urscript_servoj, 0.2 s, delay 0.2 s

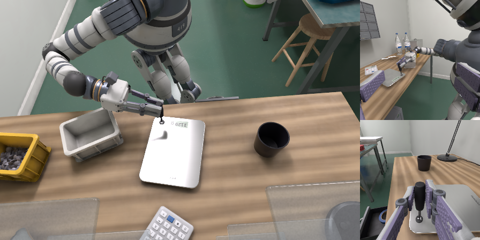R joints 141 142 68 136 122 47 -50, 307 -350 485, 83 50 -26, 52 -86 0, 20. L joints 143 53 58 102 16 -72 80, 330 71 645, -41 -91 -7, -91 41 -4, 120. Torso joints 391. Camera 626 -557 978, -40 37 -84, 74 67 -6
servoj([2.4563, 2.4823, 1.1931, 2.3728, 2.1318, 0.8131, -0.8752]) # right
rq_move(213) # right
servoj([2.4954, 0.9323, 1.0110, 1.7840, 0.2806, -1.2504, 1.3993]) # left
rq_move(0) # left
set_torso([0.391])

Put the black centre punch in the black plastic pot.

servoj([2.3418, 2.0846, 1.3671, 2.3394, 1.9751, 0.6581, -0.3718]) # right
rq_move(255) # right
servoj([2.4973, 0.9328, 1.0117, 1.7844, 0.2806, -1.2505, 1.4003]) # left
